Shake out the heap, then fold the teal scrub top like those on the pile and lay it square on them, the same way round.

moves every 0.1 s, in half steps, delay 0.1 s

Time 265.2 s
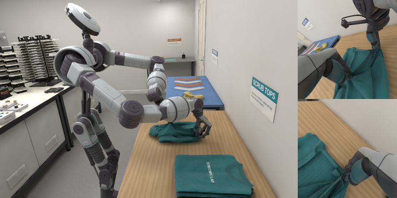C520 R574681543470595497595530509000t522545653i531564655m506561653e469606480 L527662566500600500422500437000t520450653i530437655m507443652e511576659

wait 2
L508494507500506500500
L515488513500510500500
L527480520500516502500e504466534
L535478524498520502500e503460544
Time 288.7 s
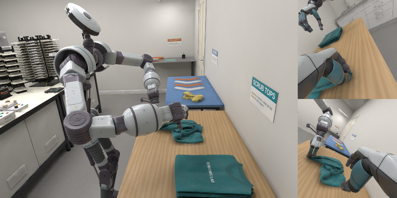C520 R540638514517591538537458583060t521518653i530598655m506599654e418598437 L503682589500600500473500596000t520451652i530430655m506431653e487578717

Lt501508500i500492499
Lt500501500i500499500
hold
Lt500498500
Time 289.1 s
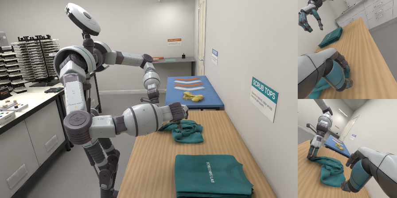C520 R540638514517591538537458583060t521518653i530598655m506599654e418598437 L503682589500600500473500596036t521471653i530414654m506415655e487578717

hold
Lt500499500
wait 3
L500486500
L500468502
L506448502
L510438503500502500500
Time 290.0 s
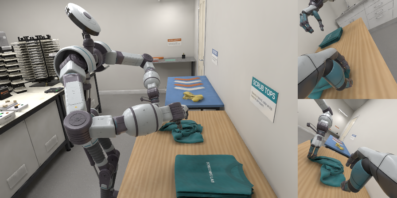C520 R540638514517591538537458583060t521518653i530598655m506599654e418598437 L503679589500600500473500596034t522469653i530414654m506415655e487577717

L524436500500506500500
L536438498500510502500e523426489
L544442497500512502500e527422484
L548444495500512500500e523426481
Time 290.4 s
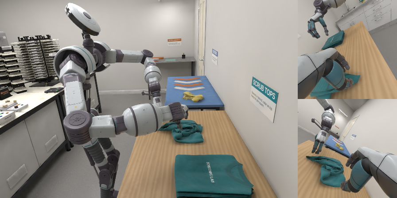C520 R540638514517591538537458583060t521518653i530598655m506599654e418598437 L507667589500600500476500597034t522469653i530414654m506415655e489566718

L551454493502510500500e521442479
L557460490500510500500
L563478490502510502500
L569488486500510502500
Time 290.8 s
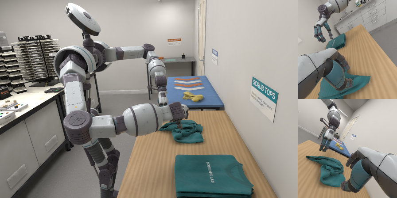C520 R540638514517591538537458583060t521518653i530598655m506599654e418598437 L518657588500600500484500599034t522469653i530414654m506414655e493554714

L573492483500510500500
L571496483500510500500
L559494486500508500500
L543494491e511506481
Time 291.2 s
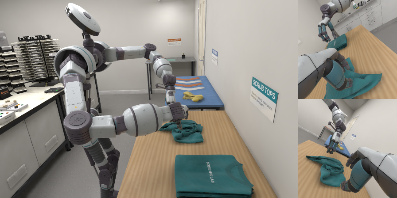C520 R540638514517591538537458583060t521518653i530598655m506599654e418598437 L532655585499600500491500600034t522469653i530414654m506414655e497554708

L520498495500502498500
L508498499
hold
hold
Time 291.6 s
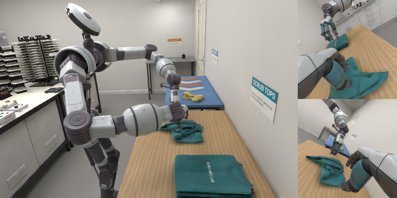C520 R540638514517591538537458583060t521518653i530598655m506599654e418598437 L538654584500600500493500600034t521469653i530414654m506414655e499555705

hold
L498510500504502500500t500503500i500497500m500497500
L494520498508506501500
L490532495514510501500i500498500
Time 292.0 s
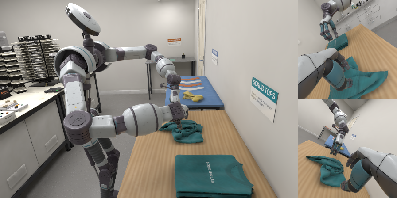C520 R540638514517591538537458583060t521518653i530598655m506599654e418598437 L538655584500600501494499600037t521470653i530413654m506413655e499555705

L488540495518512499500
L488544495520512499500
L486544495518512499500e521498451
L488544495516510499500e519500455
